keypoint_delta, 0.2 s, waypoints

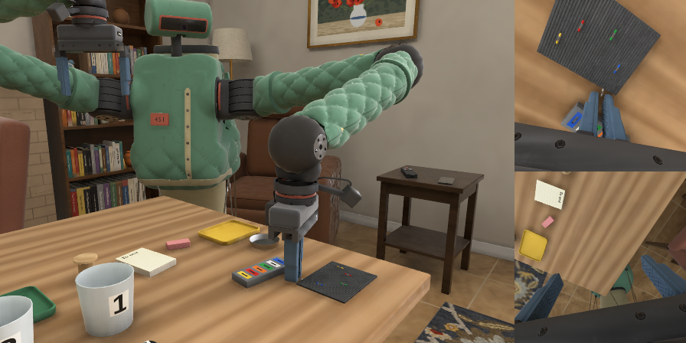R -327 -7 790, 0 100 0, -100 0 2, 110. L 57 285 574, -1 100 1, -40 0 -92, 8. Camera 297, 0 20 98, 100 0 0

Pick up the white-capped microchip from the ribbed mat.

R500500500500500500500500500 L499501500502500503499500495
